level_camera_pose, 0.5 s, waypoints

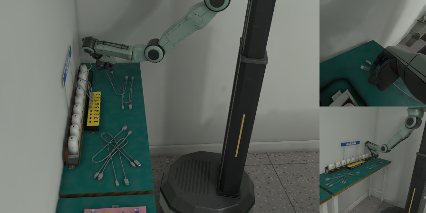R -282 1069 1944, -22 94 26, 87 6 49, 0, tips 23 46 129, 26 63 131, 8 54 76, -14 51 68. Base. Camera 1114, 2 56 83, 100 -4 0
R430767736478594526587506549000t500500500i500500500m500500500r500500500 B500500500

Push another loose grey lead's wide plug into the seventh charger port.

R428766729474597496551517585000t501509496i501492494
